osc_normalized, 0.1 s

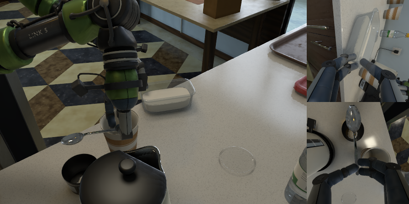R 407 -235 140, -16 3 -99, -44 89 10, 0, tips 0 -8 129, 12 8 131, -12 8 130. L 406 42 59, 56 -62 -55, 37 -40 84, 4, tips 0 13 145, 12 -12 146, -12 -4 145. Camera 544 -625 534, -12 77 -63, 99 14 -2

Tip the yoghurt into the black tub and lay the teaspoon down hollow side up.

[0.026, 0.114, 0.011, 0.004, -0.005, 0.008, 1.00, 0.000, 0.000, 0.000, 0.000, 0.000, 0.000, 0.000, 0.000, 0.000, 0.000, 0.000, 0.000, 0.000, 0.000, 0.000, 1.00, 0.000, 0.000, 0.000, 0.000, 0.000, 0.000, 0.000, 0.000, 0.000]
